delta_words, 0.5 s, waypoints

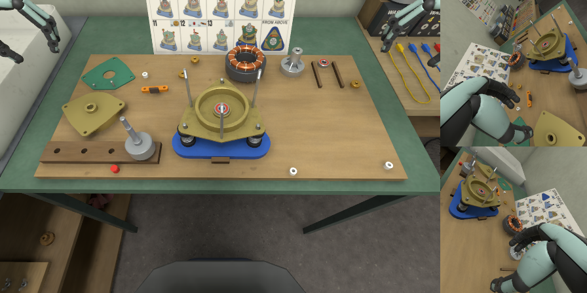R 303 216 295, -1 100 0, -82 0 58, 56, tips 13 5 104, 20 73 105, 5 73 105. L -296 215 298, 0 100 0, -82 0 -57, 39, tips 13 -13 105, 20 -65 105, 5 -65 105. Base. Head 0 46. Camera 1240, 0 87 49, 100 0 0

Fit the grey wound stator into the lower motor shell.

R left 26 down 54 away 105 tipaway 10 cw 20 tipright 4 close 1t500500500i500501500m500500500 L right 0 open 1t500501500i500499500m500500500 B500500500
